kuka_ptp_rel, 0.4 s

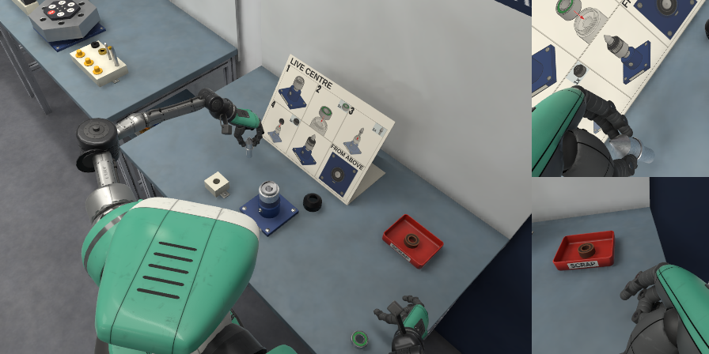R joints 36 87 -51 128 -139 25 -81, 476 -214 81, 18 66 -73, 95 -30 -3, 48, tips 15 4 124, 15 89 126, 6 44 74, -10 40 65, -21 39 59. L joints 111 76 -111 86 106 -46 -22, 563 425 106, 0 1 -100, -91 41 0, 18, tips 15 -29 124, 24 -61 125, 6 -62 125, -10 -43 56, -22 -42 51. Torso joints 223. Base. Camera -60 -335 1170, 42 46 -78, 74 -68 0

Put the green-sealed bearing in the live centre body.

R: PTP_REL {A1 17.60, A2 17.27, A3 -30.05, A4 5.77, A5 -19.71, A6 -23.93, A7 13.41}
R: GRIP(47.3)
L: PTP_REL {A1 0.00, A2 -0.05, A3 -0.02, A4 0.03, A5 -0.07, A6 0.01, A7 0.10}
L: GRIP(2.6)
